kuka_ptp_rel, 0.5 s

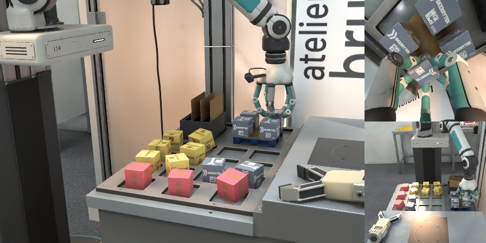R joints -29 64 67 0 48 -63, 643 329 77, 1 0 -100, -4 100 0, 48, tips 0 -32 146, 29 -10 146, 18 27 146, -18 26 146, -30 -10 146. Torso joints 694. Base. Camera 978 -974 446, -43 86 -28, 90 43 -4

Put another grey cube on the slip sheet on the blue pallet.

PTP_REL {A1 -0.13, A2 1.36, A3 -1.17, A4 -0.03, A5 -0.11, A6 -0.35}
GRIP(50.8)
SET_thumb({thumb_x 0.0, thumb_y -10.4, thumb_z 3.7})
SET_index({index_x 12.9, index_y -3.8, index_z 4.5})
SET_middle({middle_x -0.2, middle_y 11.1, middle_z 2.5})
SET_ring({ring_x 0.3, ring_y 11.2, ring_z 2.6})
SET_little({little_x -13.3, little_y -3.0, little_z 4.5})
